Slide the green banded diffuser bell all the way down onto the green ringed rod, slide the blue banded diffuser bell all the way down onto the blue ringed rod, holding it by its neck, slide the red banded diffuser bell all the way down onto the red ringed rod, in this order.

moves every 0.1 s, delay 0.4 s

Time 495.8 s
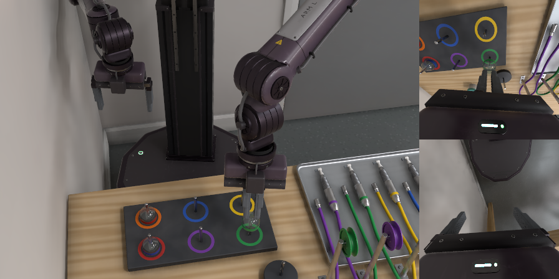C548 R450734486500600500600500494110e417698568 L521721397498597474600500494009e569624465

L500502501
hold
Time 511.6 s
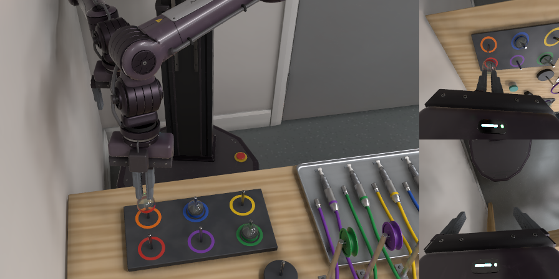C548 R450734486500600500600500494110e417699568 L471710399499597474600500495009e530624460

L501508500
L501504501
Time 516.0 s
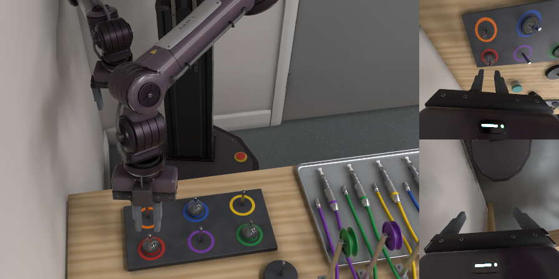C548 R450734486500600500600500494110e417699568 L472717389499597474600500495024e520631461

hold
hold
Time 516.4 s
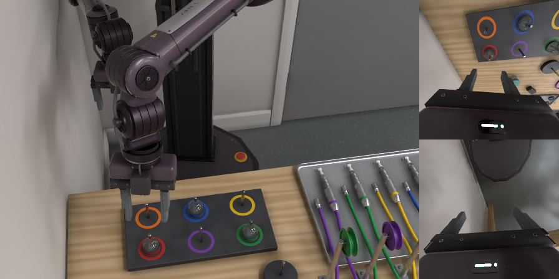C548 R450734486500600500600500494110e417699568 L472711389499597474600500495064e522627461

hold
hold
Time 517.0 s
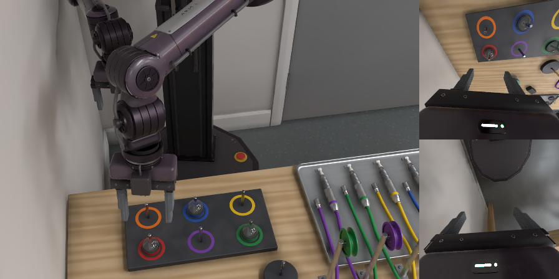C548 R450734486500600500600500494110e417699568 L472711389499597474600500495070e522627461

hold
hold
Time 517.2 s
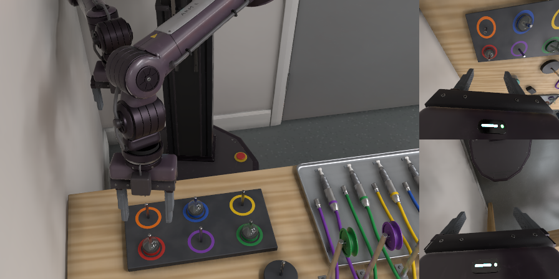C548 R450734486500600500600500494110e417699568 L472711389499597474600500495070e522627461

done
